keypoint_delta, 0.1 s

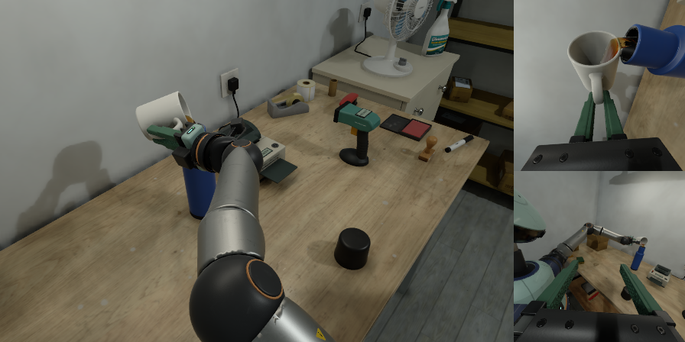R 501 252 293, -98 18 -6, -7 -3 100, 80. L -202 388 596, -78 17 61, 28 96 8, 14. Camera 672, 0 63 78, 100 0 0

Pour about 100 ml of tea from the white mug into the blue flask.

R500500500 L500500499496482501504508503
